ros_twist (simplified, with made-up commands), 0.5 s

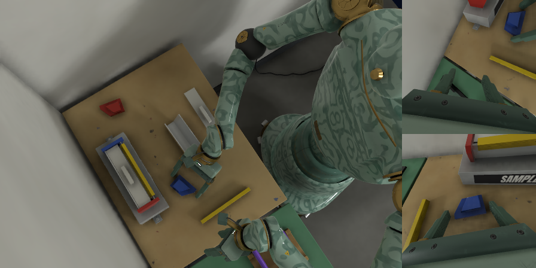R 564 63 878, 57 43 -70, 60 -80 0, 90. L 517 254 967, 57 0 -82, -69 -55 -48, 61. Base. Camera 543 221 2206, -4 -22 -97, -98 21 -1

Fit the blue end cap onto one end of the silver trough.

right_twist: {linear: {x: 0.000, y: 0.001, z: -0.001}, angular: {x: 0.00, y: 0.00, z: 0.00}}
right_gripper: {position: 0.065}
left_twist: {linear: {x: 0.000, y: 0.000, z: 0.000}, angular: {x: 0.00, y: 0.00, z: 0.00}}
left_gripper: {position: 0.061}
cmd_vel: {linear: {x: 0.000, y: 0.000}, angular: {z: 0.000}}
